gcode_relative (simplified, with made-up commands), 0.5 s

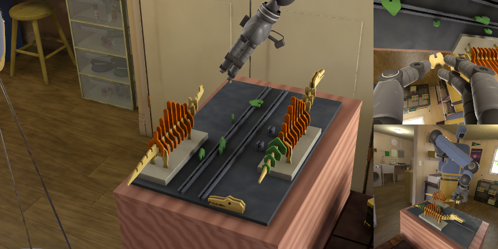R 774 -138 171, -53 13 -84, -55 -81 22, 18, tips 0 -20 176, 15 25 178, -15 15 176. Base. Camera 284 -1552 927, 20 82 -53, 96 -27 -5

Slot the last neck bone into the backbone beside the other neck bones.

G91 G1 X-62.3 Y-13.9 Z17.9 A-1.1 B0.9 C33.3 S3.0
